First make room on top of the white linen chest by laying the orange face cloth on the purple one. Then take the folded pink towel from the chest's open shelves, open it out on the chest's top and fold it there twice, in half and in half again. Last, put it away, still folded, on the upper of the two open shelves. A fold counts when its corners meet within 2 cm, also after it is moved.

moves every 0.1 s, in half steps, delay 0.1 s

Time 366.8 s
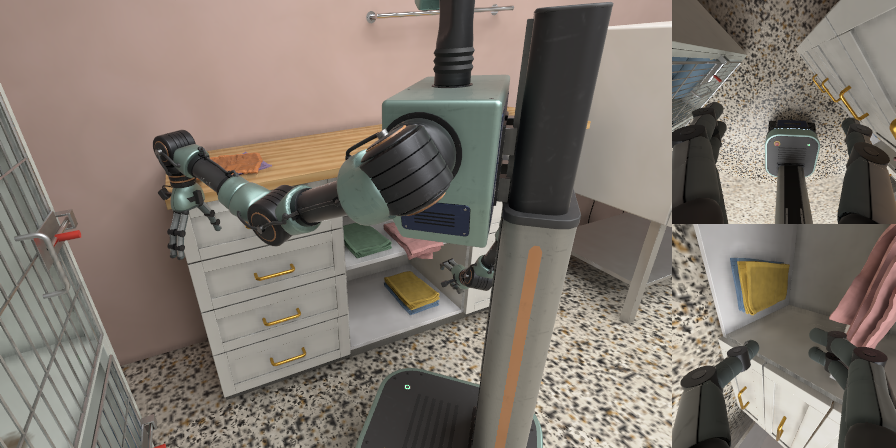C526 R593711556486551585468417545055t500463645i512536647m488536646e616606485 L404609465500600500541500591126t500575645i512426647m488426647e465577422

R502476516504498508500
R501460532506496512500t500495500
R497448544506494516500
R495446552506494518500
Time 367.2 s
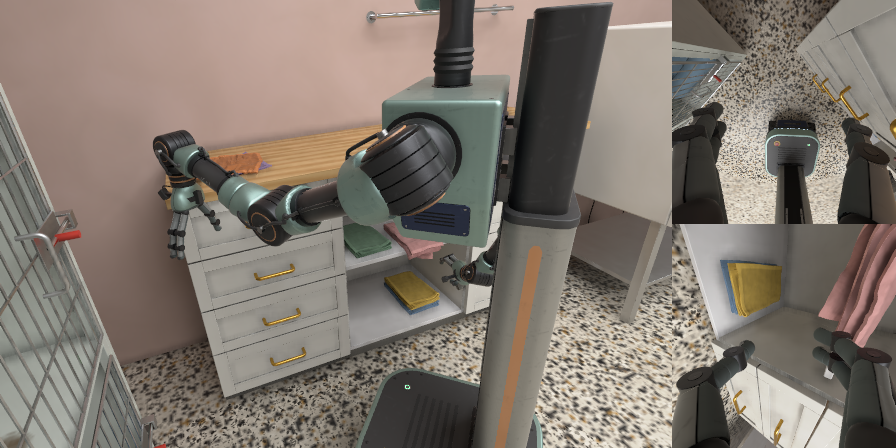C526 R593705561481548586473413542066t500458645i512541647m488541646e621602489 L404609465500600500541500591126t500575645i512426647m488426647e465577422

R493450558506494518500
R491458558506494514500
R489466554506496512500
R489478544506496508500
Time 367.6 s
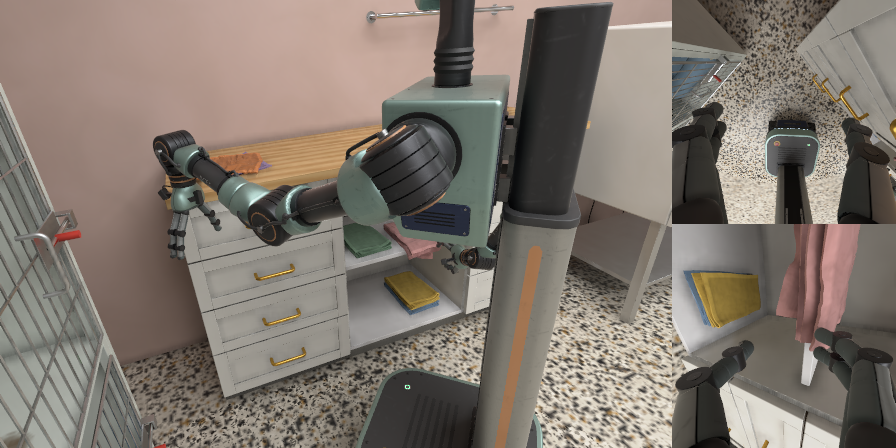C526 R591695575471541586483409538067t500457645i512541647m488541646e624597498 L404609465500600500541500591126t500575645i512426647m488426647e465577422

R489486538504496506500
R489490538502496506500
R489490536502498506500
R491486528
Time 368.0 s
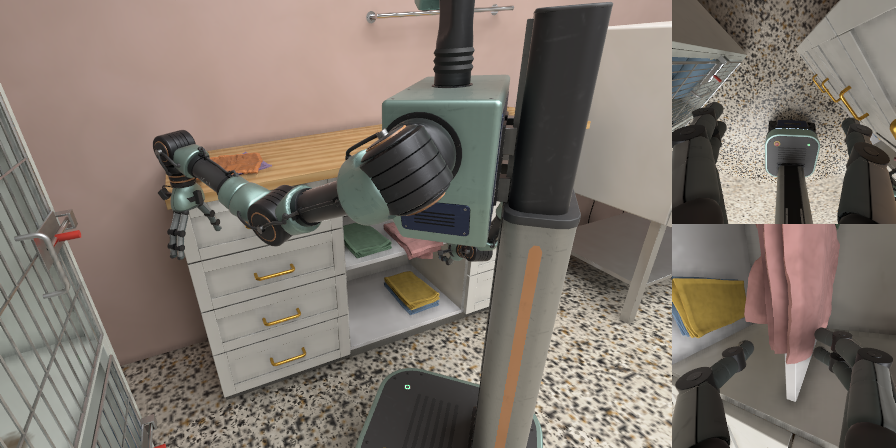C526 R588693583467538586486408536067t500457645i512541647m488541646e621598503 L404609465500600500541500591126t500575645i512426647m488426647e465577422

R494480516502498502500
R498476508
R502476500
R502478494
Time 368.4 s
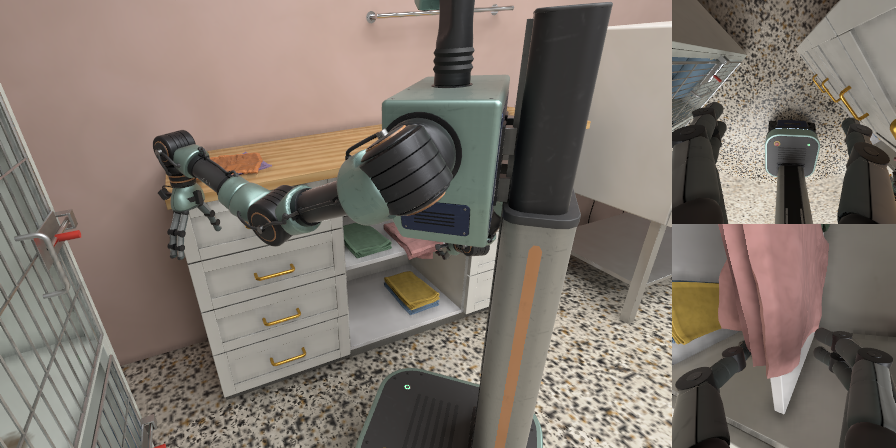C526 R587689586466537586487407535067t500457645i512541647m488541646e624595505 L404609465500600500541500591126t500575645i512426647m488426647e465577422

R502478490
R500476492
R500476494
R498476496
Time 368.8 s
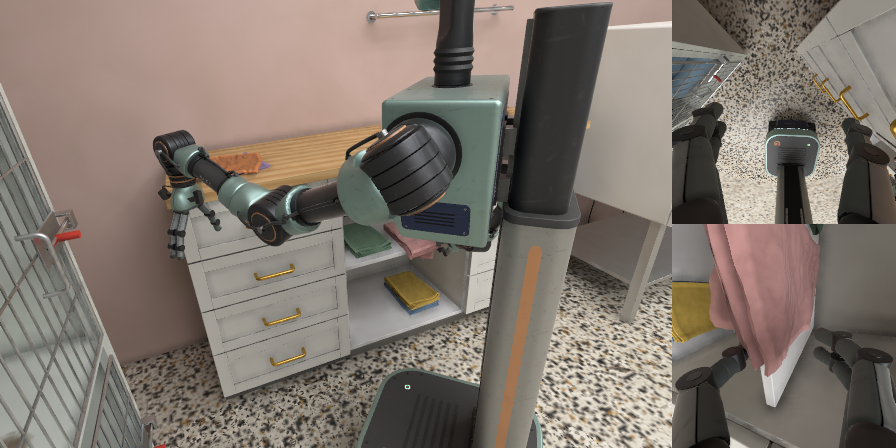C526 R587684585466537586487407535067t500457645i512541647m488541646e627590506 L404609465500600500541500591126t500575645i512426647m488426647e465577422

R496476498
R496478502
R494478506
R490480506
